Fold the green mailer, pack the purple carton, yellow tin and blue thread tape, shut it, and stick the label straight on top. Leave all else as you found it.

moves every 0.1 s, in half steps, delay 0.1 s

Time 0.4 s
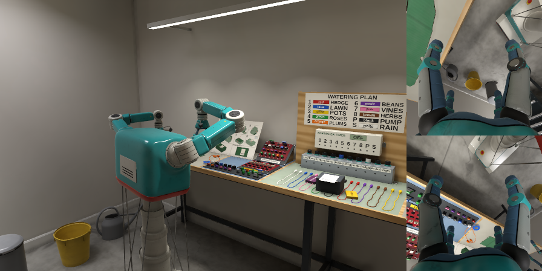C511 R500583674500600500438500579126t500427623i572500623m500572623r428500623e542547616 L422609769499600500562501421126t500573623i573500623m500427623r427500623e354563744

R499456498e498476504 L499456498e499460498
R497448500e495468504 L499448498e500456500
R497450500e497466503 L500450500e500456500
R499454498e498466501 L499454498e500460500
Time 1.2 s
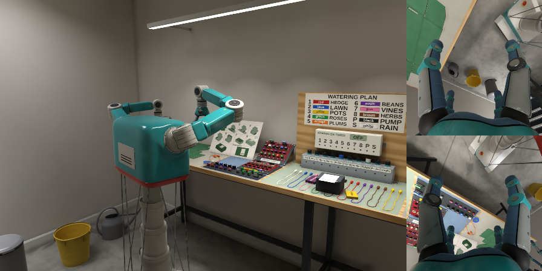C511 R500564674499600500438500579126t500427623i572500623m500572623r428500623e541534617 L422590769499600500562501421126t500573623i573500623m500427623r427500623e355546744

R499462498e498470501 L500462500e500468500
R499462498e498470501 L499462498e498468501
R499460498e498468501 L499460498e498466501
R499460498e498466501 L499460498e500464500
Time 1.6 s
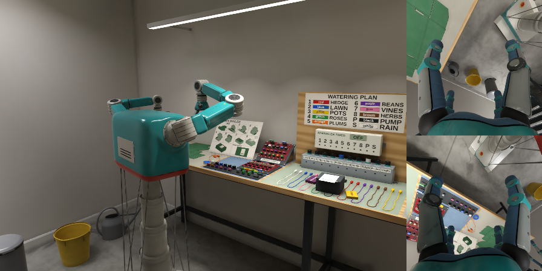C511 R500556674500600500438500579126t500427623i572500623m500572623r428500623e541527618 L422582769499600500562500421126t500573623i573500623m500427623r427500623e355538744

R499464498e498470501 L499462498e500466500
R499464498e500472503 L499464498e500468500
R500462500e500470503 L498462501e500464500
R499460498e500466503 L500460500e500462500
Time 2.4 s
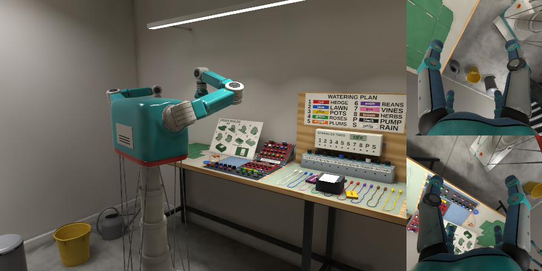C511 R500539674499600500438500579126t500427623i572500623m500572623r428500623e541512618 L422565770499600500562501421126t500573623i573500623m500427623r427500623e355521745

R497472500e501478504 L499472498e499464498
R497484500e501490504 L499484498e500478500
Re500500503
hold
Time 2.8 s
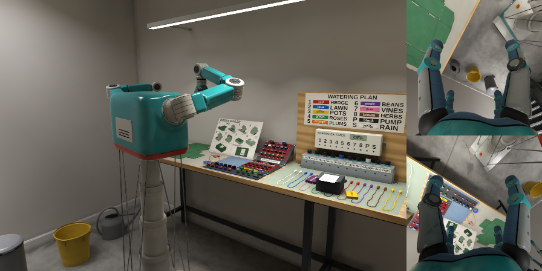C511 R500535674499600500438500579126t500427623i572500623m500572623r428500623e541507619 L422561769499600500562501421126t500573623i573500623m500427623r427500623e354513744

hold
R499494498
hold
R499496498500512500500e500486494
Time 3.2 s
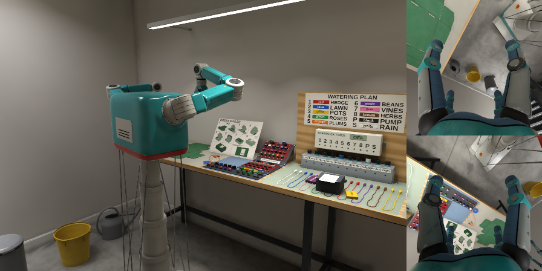C511 R500535674499600500438500579126t500427623i572500623m500572623r428500623e541508619 L422561769499600500562501421126t500573623i573500623m500427623r427500623e354514744

R499496498500536500500e501460483
R500496497500556500500e499438474
R500496497502564499500e496440474
R499498498502564499500
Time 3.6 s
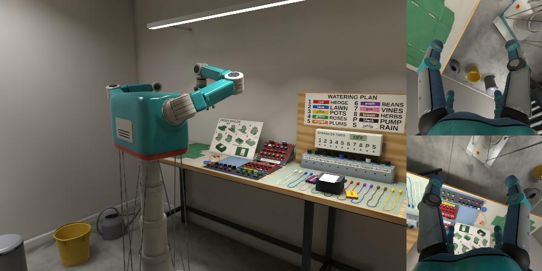C511 R500535674500600500465500594126t500427623i572500623m500572623r428500623e541500616 L422560770499600500562501421126t500573623i573500623m500427623r427500623e354514744

R500498500500562500500
R500496500500562500500
R500496500500562500500
R499498498500562500500e496482493
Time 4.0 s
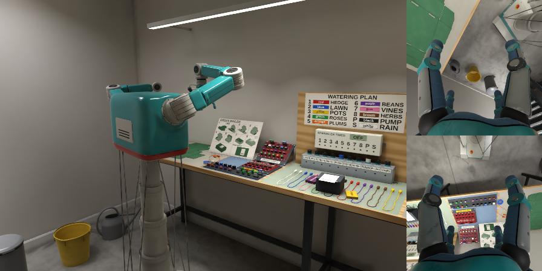C511 R501535674501600500512500599126t500427623i572500623m500572623r428500623e540495614 L422561770499600500562501421126t500573623i573500623m500427623r427500623e354514744

R499498498500564500500
R499496498500550500500
R499496498500526500500
hold
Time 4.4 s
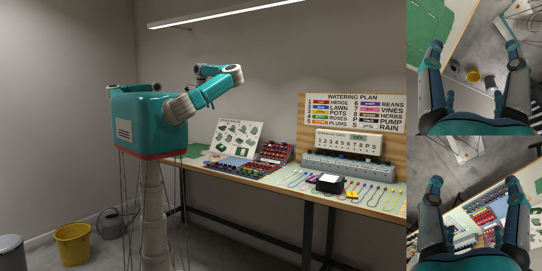C511 R501535674500600500550500586126t500427623i572500623m500572623r428500623e539491612 L422560769499600500562501421126t500573623i573500623m500427623r427500623e354514744

hold
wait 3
R497496497
hold
hold
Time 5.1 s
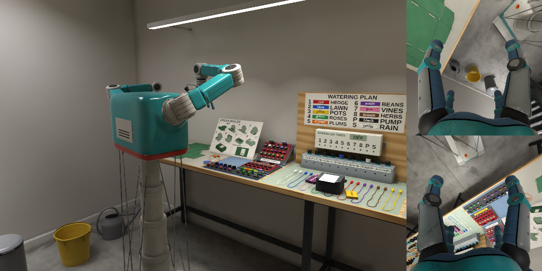C511 R500535673500600500551500586126t500427623i572500623m500572623r428500623e539491612 L422561769499600500562501421126t500573623i573500623m500427623r427500623e354514744

hold
B500500501
B500500506
B500500514
B499500523
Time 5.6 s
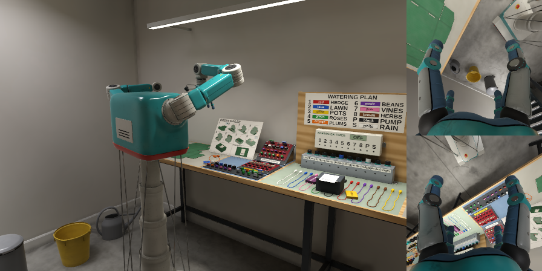C511 R500534674500600500551500586126t500427623i572500623m500572623r428500623e539491613 L422561769499600500562501422126t500573623i573500623m500427623r427500623e354514744

R493496498 L493496498 B499501530
B499502536
B499503542
B499504549
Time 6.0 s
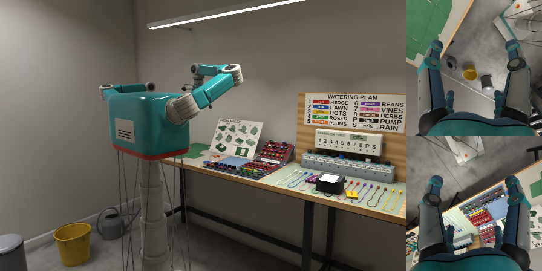C511 R495534678501600500544500590126t500427623i572500623m500572623r428500623e539491621 L409560767499600500568501427126t500573623i573500623m500427623r427500623e344513736

B499505556
R498498501 B499507560
B499509564
B498510569
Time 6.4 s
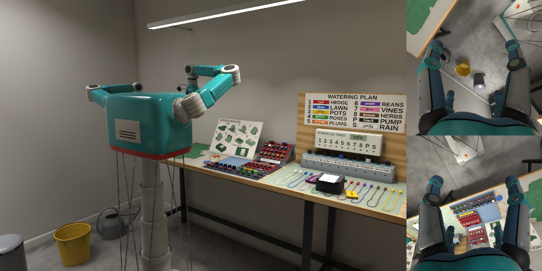C511 R486534686501600500529500596126t500427623i572500623m500572623r428500623e538491637 L386560760499600500579501439126t500573623i573500623m500427623r427500623e327513719

L497498500 B498512573
B498514577
B499517578
R500498500 B499519582
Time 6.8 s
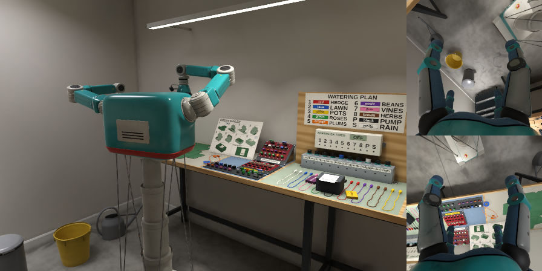C511 R472534695501600500508500600126t500427623i572500623m500572623r428500623e533491657 L358560746499600500590501457126t500573623i573500623m500427623r427500623e310513693

B500521584
B501524584
R499498498 B502526584
B503529576
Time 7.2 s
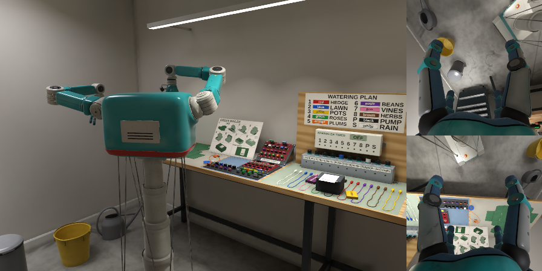C511 R452534700500600500482500598126t500427623i572500623m500572623r428500623e522491680 L330560721499600500598501481126t500573623i573500623m500427623r427500623e296513658

B503531572
B503532567
B502535560
L500498500 B502537560
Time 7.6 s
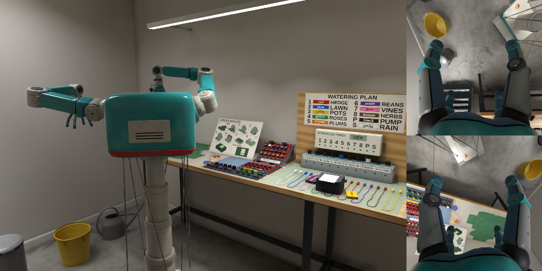C511 R432534703501600500459500591126t500427623i572500623m500572623r428500623e505491700 L309560693500600500600500506126t500573623i573500623m500427623r427500623e292513623

B501539560
B501541552
B501543543
B501544539
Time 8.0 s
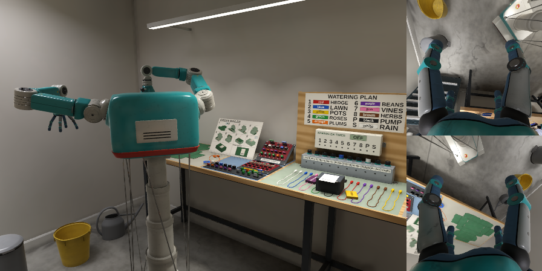C511 R416534701500600500441500581126t500427623i572500623m500572623r428500623e488491713 L297560666500600500596500526126t500573623i573500623m500427623r427500623e295513594

L501498502 B501546530
R500498500 B500548520
L500498503 B499549515
B498550517
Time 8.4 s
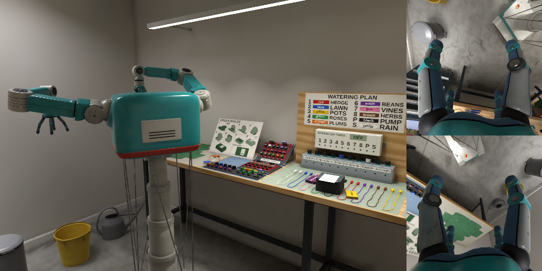C511 R406535700501600500431500572126t500427623i572500623m500572623r428500623e475491721 L293561650500600500592500539126t500573623i573500623m500427623r427500623e300513578

B498551514
B498551509
B499552504
B504552500
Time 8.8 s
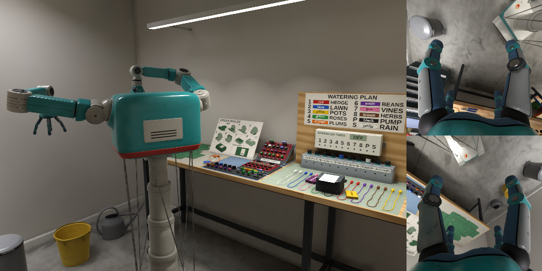C511 R403534699500600500428500569126t500427623i572500623m500572623r428500623e471491723 L292560644500600499590501543126t500573623i573500623m500427623r427500623e302513573

B512553494
R498498504 B520553487
L497500508 B527552486
B534551486
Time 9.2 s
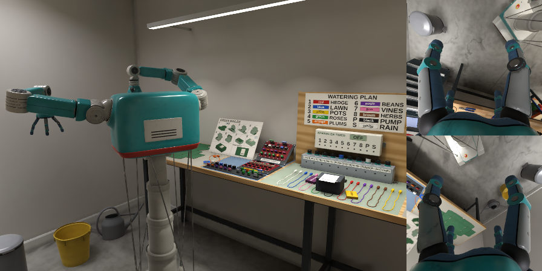C511 R397534702500600501425500566126t500427623i572500623m500572623r428500623e464491730 L289560643499600500588501547126t500573623i573500623m500427623r427500623e301513573

B542551487
B548550488
B553550489
L500498500 B559549491
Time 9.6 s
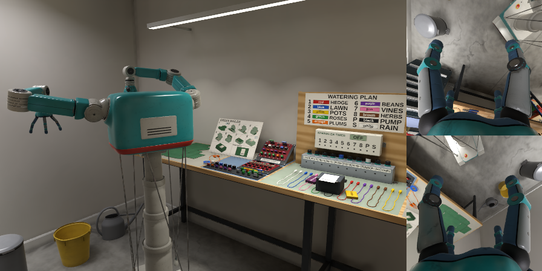C511 R386534719500600500423500564126t500427623i572500623m500572623r428500623e453491748 L279560657500600499587501549126t500573623i573500623m500427623r427500623e294514586

B563549492
B565548492
B568547492
B568547492
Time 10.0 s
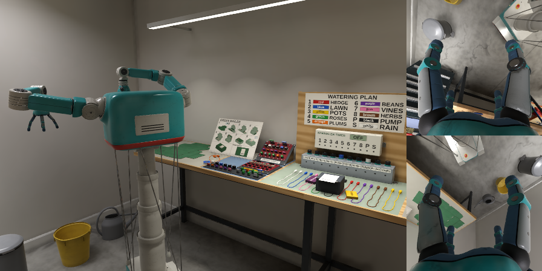C511 R370534743500600500421500561126t500427623i572500623m500572623r428500623e435491774 L265560677500600499585501552126t500573623i573500623m500427623r427500623e282514606

B567546492
B566546491
B564545491
B562545490
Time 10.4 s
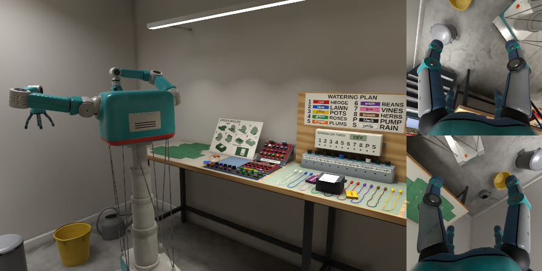C511 R351534767500600500418500558126t500427623i572500623m500572623r428500623e415491801 L249560697500600499583501555126t500573623i573500623m500427623r427500623e269514628

B557544490
B551544489
B546544487
B539544485
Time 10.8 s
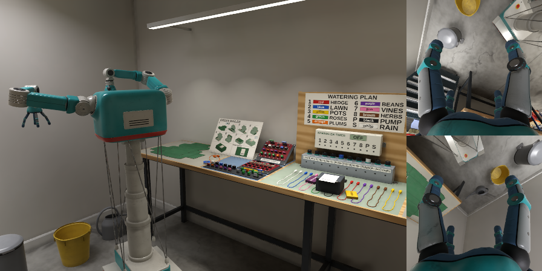C511 R333535788500600500416500555126t500427623i572500623m500572623r428500623e396491824 L234561714500600499581501558126t500573623i573500623m500427623r427500623e257514645

B531543484
B524543483
B516543481
B507543479
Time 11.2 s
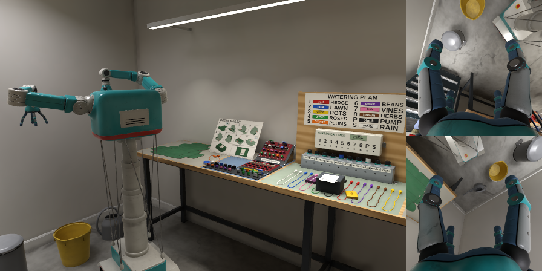C511 R323534800500600500415500553126t500427623i572500623m500572623r428500623e385491837 L225560724500600499580501560126t500573623i573500623m500427623r427500623e249513655

B500544476
L505496496 B497543473
B496542481
B497541482
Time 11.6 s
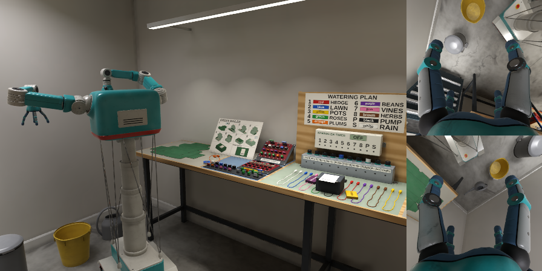C511 R325534804500600501418500558126t500427623i572500623m500572623r428500623e389491838 L223560733500600499583501556126t500573623i573500623m500427623r427500623e243514664

B498540472
B499540458
R506498500 L504496502 B499538452
B499537445
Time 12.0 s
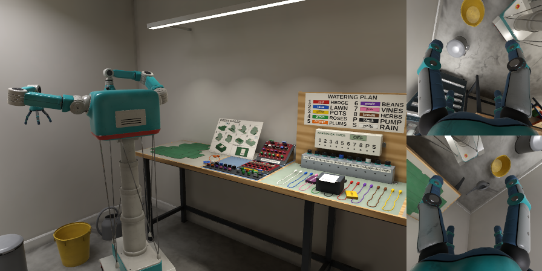C511 R329534807500600501422500563126t500427623i572500623m500572623r428500623e395491837 L223560743500600500587501550126t500573623i573500623m500427623r427500623e238514673

B499536438
B500534435
L502498499 B501532434
B502530427
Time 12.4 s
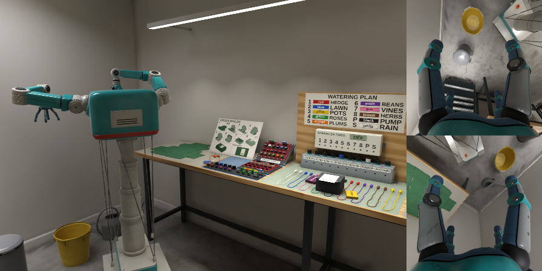C511 R341534813500600500434500575126t500427623i572500623m500572623r428500623e411491832 L225560768500600500594501535126t500573623i573500623m500427623r427500623e229514696

R501498502 B503528418
L501498502 B503526413
B503524410
B504521413
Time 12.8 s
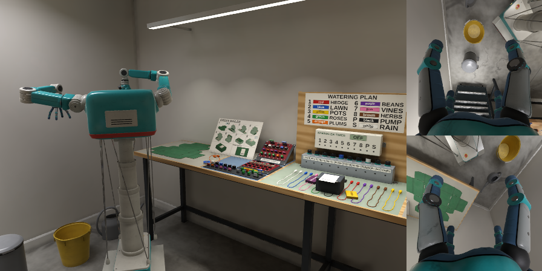C511 R357534819500600500451500587126t500427623i572500623m500572623r428500623e429491822 L235560799500600500599501514126t500573623i573500623m500427623r427500623e222515729

L500498500 B505518414
R501498502 B506516411
B507514411
B507511411
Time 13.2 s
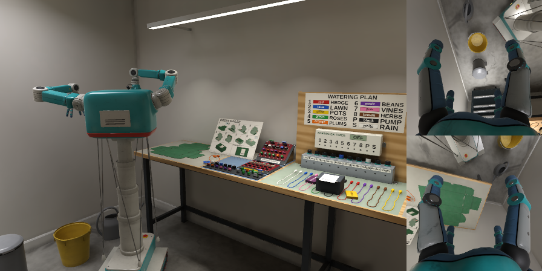C511 R376534821500600500473500596126t500427623i572500623m500572623r428500623e447491807 L253560831499600500600501490126t500573623i573500623m500427623r427500623e224515766

B507509413
B508506417
B509504422
B509502426
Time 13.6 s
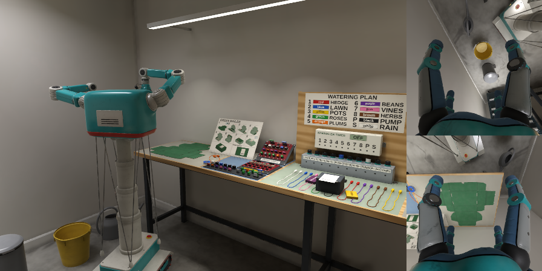C511 R395534819500600500497500600126t500427623i572500623m500572623r428500623e460491788 L278560859499600500594501467126t500573623i573500623m500427623r427500623e234515802

B508500430
B508498436
B508496444
L499498498 B507495451
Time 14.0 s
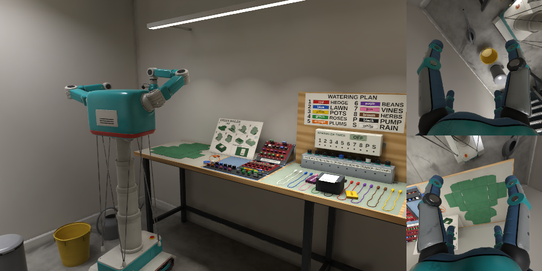C511 R411534815500600500518500598126t500427623i572500623m500572623r428500623e469491771 L304560877499600500586501448126t500573623i573500623m500427623r427500623e249515831

B505493459
B504492467
B504490475
L499498498 B503489483
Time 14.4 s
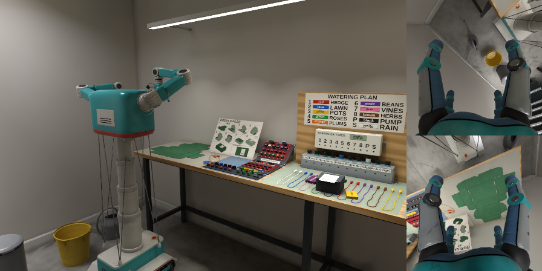C511 R421534811500600500531500595126t500427623i572500623m500572623r428500623e472491760 L323560887499600500578501437126t500573623i573500623m500427623r427500623e263515848

R498498501 L497498500 B501488492
hold
hold
hold
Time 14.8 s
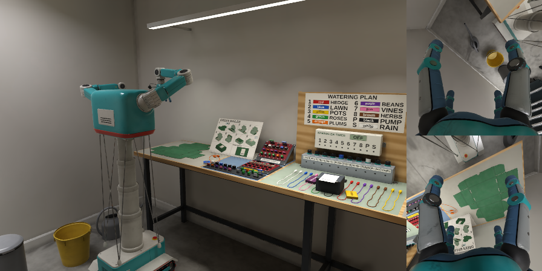C511 R423535811500600500534500594126t500427623i572500623m500572623r428500623e473491758 L328561890499600500576501435126t500573623i573500623m500427623r427500623e266514852

hold
hold
hold
hold
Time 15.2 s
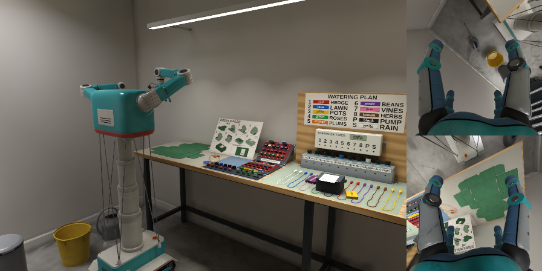C511 R423535810500600500534500594126t500427623i572500623m500572623r428500623e473491758 L328561890499600500576501435126t500573623i573500623m500427623r427500623e266514852

hold
hold
hold
B505500501
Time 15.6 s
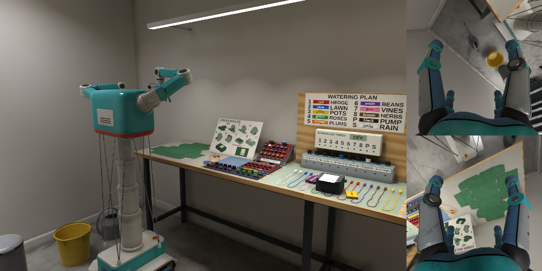C511 R423534810501600500534500594126t500427623i572500623m500572623r428500623e473491757 L328560889499600500576501435126t500573623i573500623m500427623r427500623e266514852

B517500502
B530500504
B535501511
B531502516
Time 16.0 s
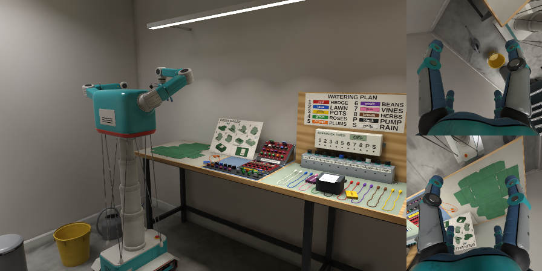C511 R428534813501600500535499594126t500427623i572500623m500572623r428500623e478491761 L334560894500600501575501433126t500573623i573500623m500427623r427500623e273514859

B518502512
hold
hold
hold
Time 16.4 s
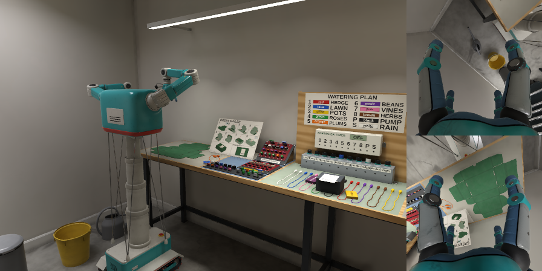C511 R433535823500600500532500595126t500427623i572500623m500572623r428500623e483491770 L337561901499600500577500436126t500573623i573500623m500427623r427500623e276513862

hold
hold
hold
hold
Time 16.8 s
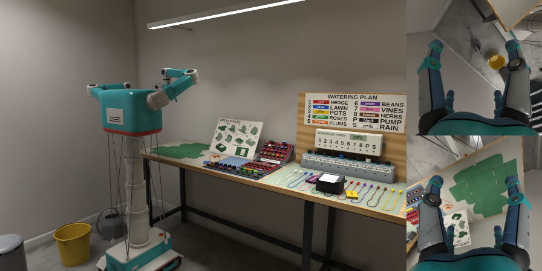C511 R434535823500600500533500595126t500427623i572500623m500572623r428500623e484491771 L337561901499600500577501436126t500573623i573500623m500427623r427500623e276514862

hold
hold
B500500500
Rt500507503i496500502m500496502r504500502
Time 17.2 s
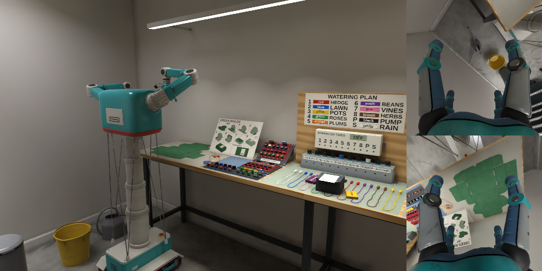C511 R433534822500600500533500595126t500427623i572500623m500572623r428500623e483491770 L337560901499600500577501436126t500573623i573500623m500427623r427500623e276514862

Rt500529508i481500507m500481507r519500507
Rt500556506i462500509m500462509r538500509
Rt500574492i453500505m500453505r547500505
Rt500569477i465500502m500465502r535500502
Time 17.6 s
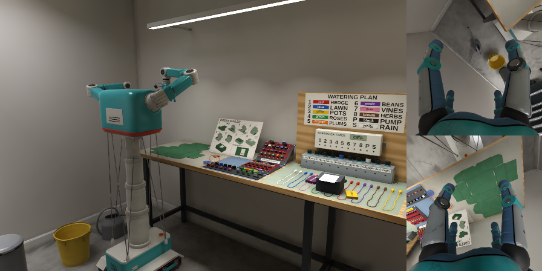C511 R433534822501600500533500595087t500457631i557500630m500557630r443500630e483491770 L337560900499600500577501436126t500573623i573500623m500427623r427500623e276514862

Rt500542479
Ri492500499m500492499r508500499
Rt500504497i497500499m500493498r503500499
Rt500497502i493500491m500490491r507500491 L499498498
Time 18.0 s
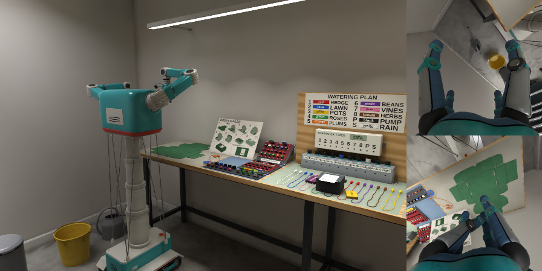C511 R433534822501600500533500595000t500519614i523500632m500526632r477500632e483491770 L337560900499600500577501436126t500573623i573500623m500427623r427500623e276514862

Rt500486508i492500477m500487476r508500477
Rt500485508i500500464m500496464r500500464
Rt500485508i506500469m500496465r494500469
Rt500490505i507500485m500498475r493500485
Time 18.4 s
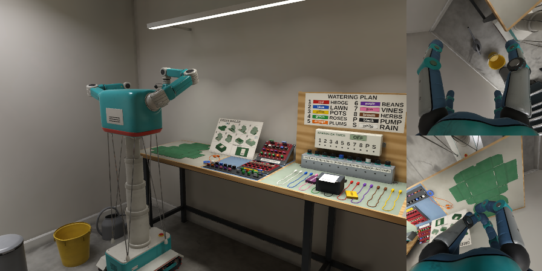C511 R433534822501600500533500595000t500513617i511500609m500522617r489500609e483491770 L337560900499600500577501436126t500573623i573500623m500427623r427500623e276514862

Rt500495501i505500497m500503494r495500497
Rt500496501i503500497m500503498r497500497
R499498498m500501498
R495532494504500499500 L523514490500484500500
